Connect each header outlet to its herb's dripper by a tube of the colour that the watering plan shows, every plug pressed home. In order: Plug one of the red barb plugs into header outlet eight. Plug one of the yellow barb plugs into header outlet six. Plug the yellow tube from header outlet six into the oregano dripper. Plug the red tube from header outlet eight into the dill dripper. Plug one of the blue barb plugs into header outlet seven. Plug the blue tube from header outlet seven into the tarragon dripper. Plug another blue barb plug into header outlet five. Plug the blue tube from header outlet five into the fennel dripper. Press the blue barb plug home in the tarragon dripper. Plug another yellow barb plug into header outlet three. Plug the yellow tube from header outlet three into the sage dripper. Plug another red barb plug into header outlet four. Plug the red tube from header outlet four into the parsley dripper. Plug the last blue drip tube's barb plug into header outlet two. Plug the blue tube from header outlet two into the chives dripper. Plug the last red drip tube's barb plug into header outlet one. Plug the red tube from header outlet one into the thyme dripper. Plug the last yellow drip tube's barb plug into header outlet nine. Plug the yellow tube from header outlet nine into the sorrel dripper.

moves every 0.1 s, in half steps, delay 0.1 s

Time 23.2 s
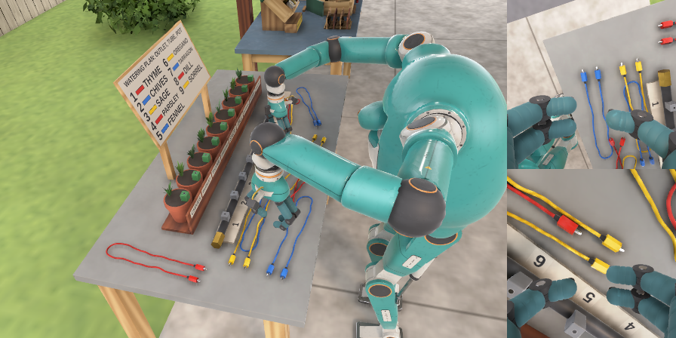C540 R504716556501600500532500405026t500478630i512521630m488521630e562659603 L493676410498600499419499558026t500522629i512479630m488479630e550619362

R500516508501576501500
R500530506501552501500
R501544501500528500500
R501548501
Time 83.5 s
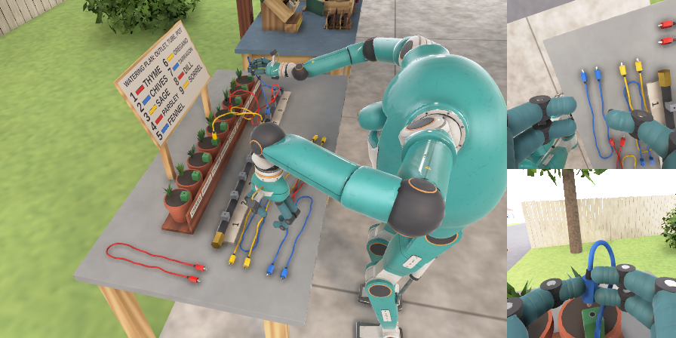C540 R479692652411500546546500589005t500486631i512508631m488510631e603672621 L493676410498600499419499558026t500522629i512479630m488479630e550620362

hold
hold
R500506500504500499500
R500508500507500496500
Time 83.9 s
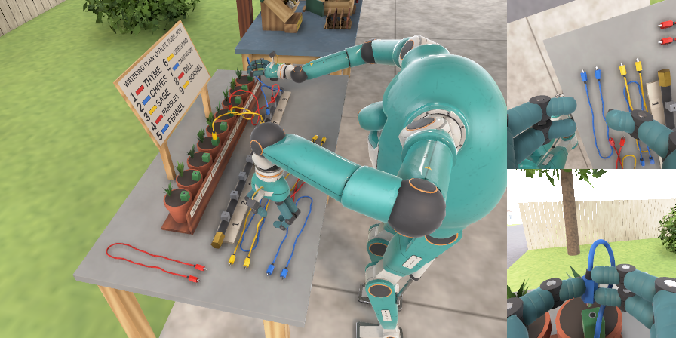C540 R478693652412500547547499588005t500486631i512508631m488510631e602673621 L493676410498600499419499558026t500522629i512479630m488479630e550620362

R501510501507500496500
R500508503507500496500
R499514501
R500514500
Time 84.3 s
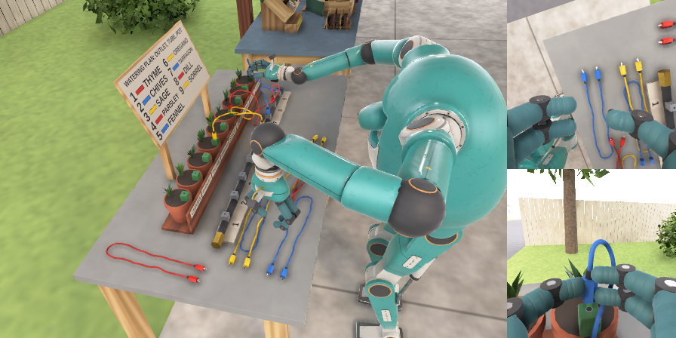C540 R478695652412500547547493588005t500486631i512508631m488510631e602674620 L493676410498600499419499558026t500522629i512479630m488479630e550620362

R500520500
R500524500
R501530499
R501534499
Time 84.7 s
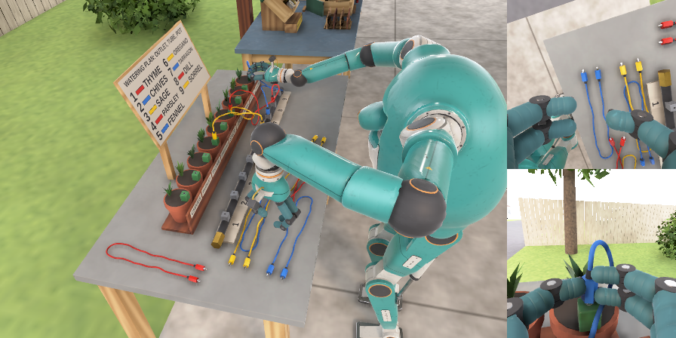C540 R478697652412499547547493588005t500486631i512508631m488510632e601676619 L493676410498600499419499558026t500522629i512479630m488479630e550620362

R501536499497498497500
hold
R500522500
R501514499
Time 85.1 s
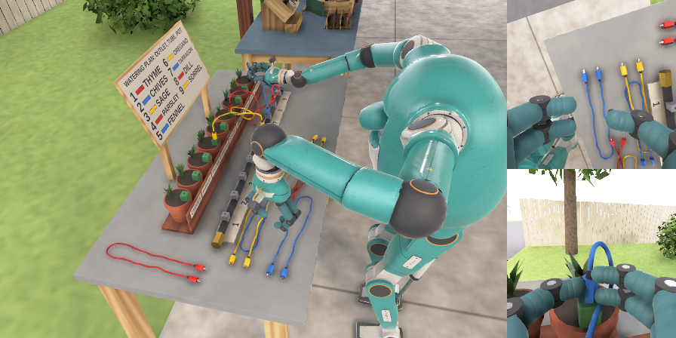C540 R478698652412499547547493588005t500486631i512508631m488510632e601676619 L493676410499600499419499558026t500522629i512479630m488479630e550620362

R501512499
hold
hold
hold
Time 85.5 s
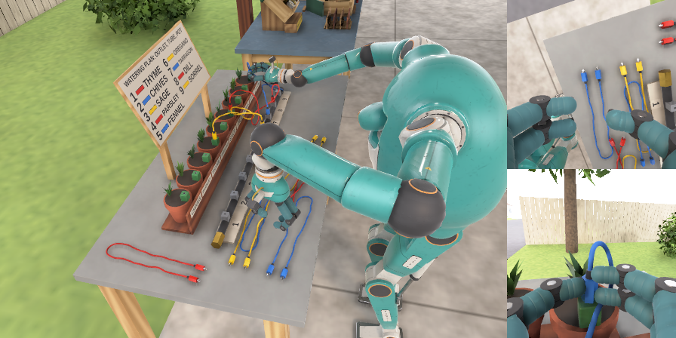C540 R478698652412500547547493588005t500486631i512508631m488510632e601675619 L493676410498600499419499558026t500522629i512479630m488479630e550620362

R499502501500500500500
hold
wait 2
R500500500500500500500
hold
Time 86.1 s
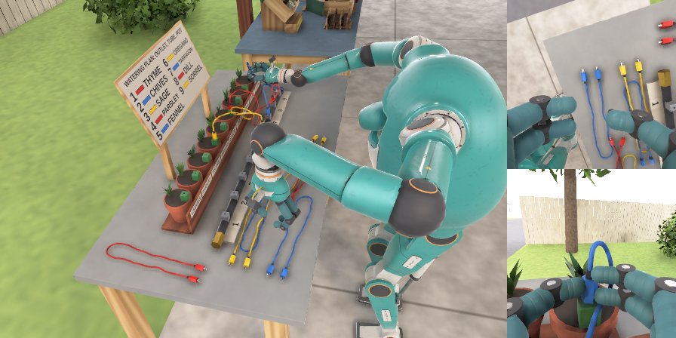C540 R478697652412500547546492588005t500486631i512508631m488510632e601675620 L493676410498600499419499558026t500522629i512479630m488479630e550620362

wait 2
Ri500484489m500482489
Rt500518487i500487491m500485490
Rt500507494i500498495m500496495
Rt500496498i500509498m500508498
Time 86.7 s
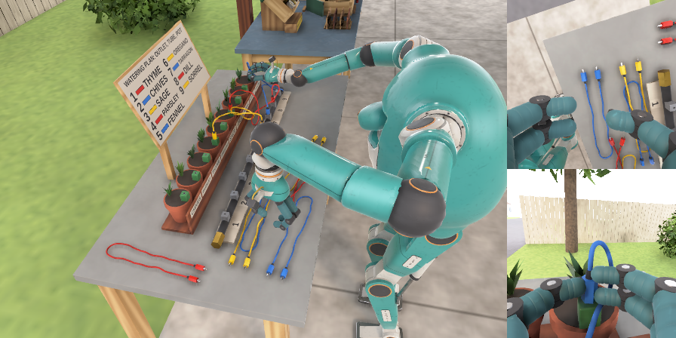C540 R478697652412500547546492588005t500486631i512508631m488510632e601675620 L493676410498600499419499558026t500522629i512479630m488479630e550620362

Rt500491500i500513499m500511499
Rt500490501i500513501m500512500
Rt500493500i500507501m500508501
Rt500498500m500503501
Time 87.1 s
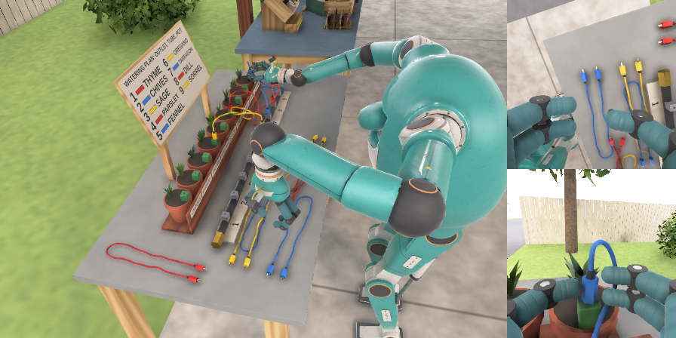C540 R478697652412500547547492588025t500478630i512520630m488520630e601675620 L493676410498600499419499558026t500522629i512479630m488479630e550620362

hold
R507502496t500501500m500499500 L501508518500498500500
R520500489497500500500 L503518547500494503500
R537498481 L504530576501492504500i500501500m500501500
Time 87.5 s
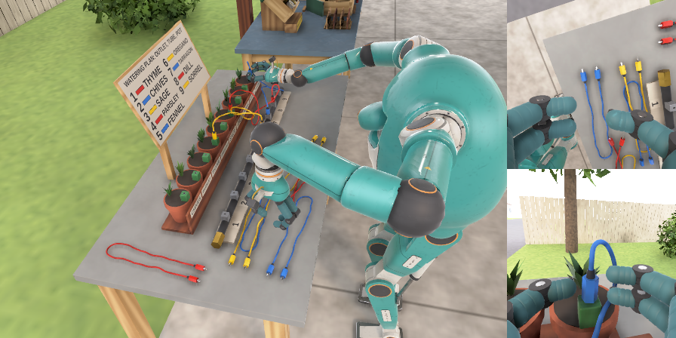C540 R479698652412500547547493588027t500478630i512521630m488522631e603674620 L493677413498600499418499557026t500522629i512478630m488478630e547621363

R552494473496500501500 L503536596503490506500
R562492466484500501500 L505540606503488506500
R563486465467502501500 L504542609504488507500
R562482466450504500500 L506544610504488507500
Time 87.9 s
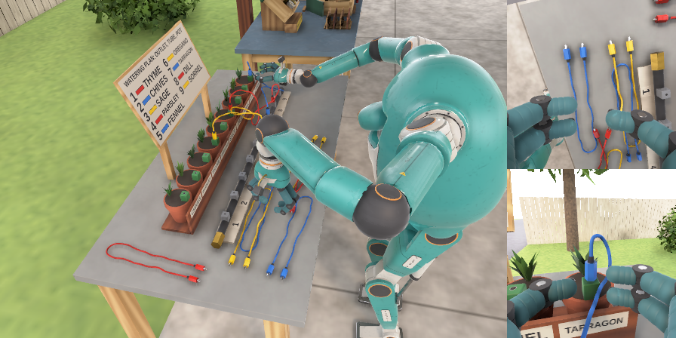C540 R491696646412504547547501588026t500478629i512521630m488521631e615667624 L494685434494600500414495550025t500522629i512479630m488479630e533630371

R557482467431508500500 L504542609504486504500e425540566
R553478469419514500500 L504542609504486504500
R549478470414522499500 L504542609504488507500
R549476470414528499500 L507542609504488507500
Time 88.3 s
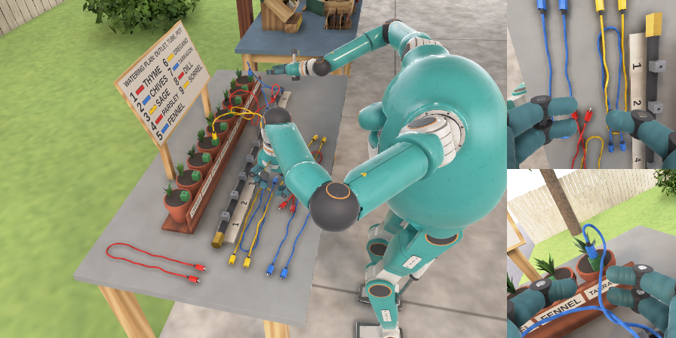C540 R504693639416529545554544572026t500478629i512521630m488521631e624650627 L495694458489599502410490541025t500522629i512479630m488479630e517639387

R549476470415534498500 L506542608506488506500
R549478473418538495500 L506542608506488506500
R549478473420544494500 L506542608504488504500
R549476473422550491500 L506542608504488504500
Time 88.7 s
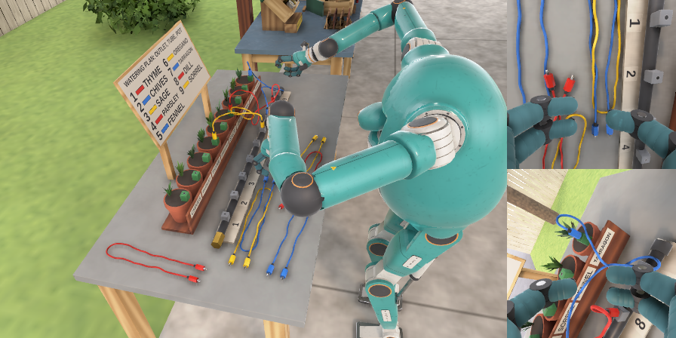C540 R515689632428557539567573517026t500478629i512521630m488521631e627631626 L496703482485599503407484533025t500522629i512479630m488479630e507648408

R547478471427554490500 L505540606504488507500
R547478471432560487500 L505534589504490507500
R549478473437564486500 L506524564504492504500
R549478473440568483500 L501514535e499504531
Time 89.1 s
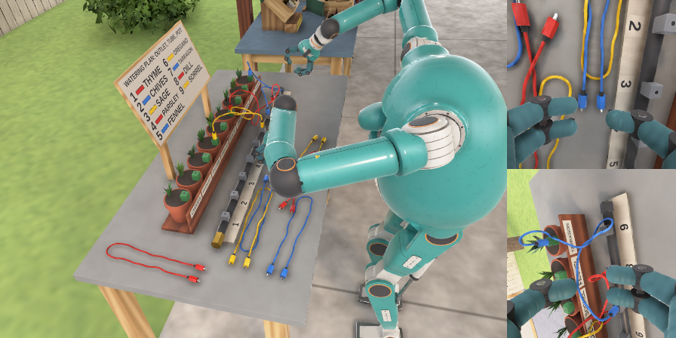C540 R526684625448581528564559451026t500478629i512521630m488521631e629621623 L497711503480598504405480525025t500522629i512479630m488479630e504655427

R547478474445572480500
R546480473451574478500 L501500501
R546484473457576475500
R547482474461578471500 L500500500
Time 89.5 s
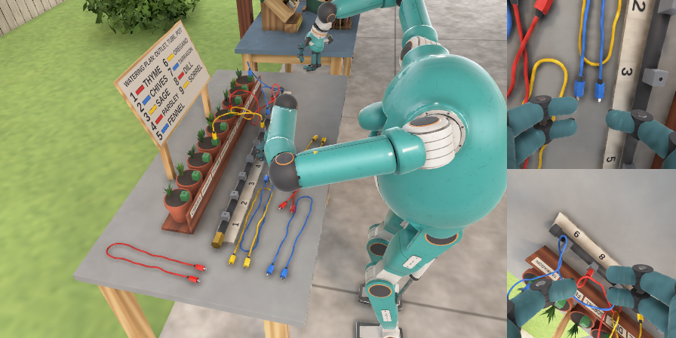C540 R538680619473595515531523408026t500478629i512521630m488521631e627624624 L497713506480598505405479523025t500522629i512479630m488479630e504654429

R547482474465580469500
R540486478477568473500
R527492485486548477500
R514494492492528486500
